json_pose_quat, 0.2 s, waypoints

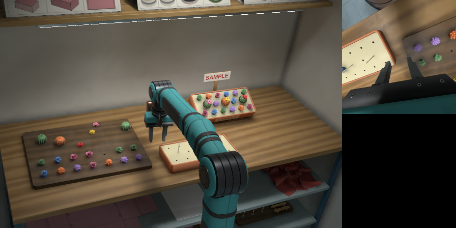R 672 66 121, 0 -1 -100, -1 100 -1, 43. Base. Camera -756 440 1190, 81 -24 -54, -22 -97 10
{"arm": {"position": [0.672, 0.066, 0.121], "rotation": [0.002, -0.005, 1.000, -0.003], "gripper": 0.043}, "base": [0.000, 0.000, 0.000]}

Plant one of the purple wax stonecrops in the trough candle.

{"arm": {"position": [0.670, 0.124, 0.094], "rotation": [0.002, -0.005, 1.000, 0.001]}}
